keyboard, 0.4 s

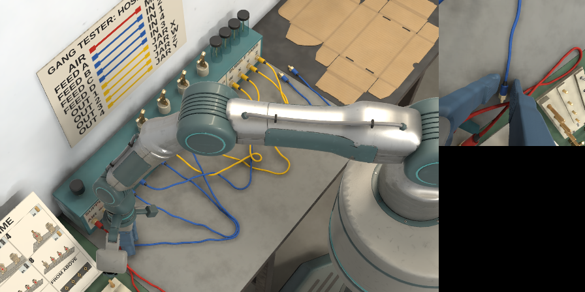R -270 1487 565, -1 97 -25, -4 -25 -97, 24. Camera 1502, -3 87 50, 100 3 0

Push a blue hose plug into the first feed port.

> d1 f5
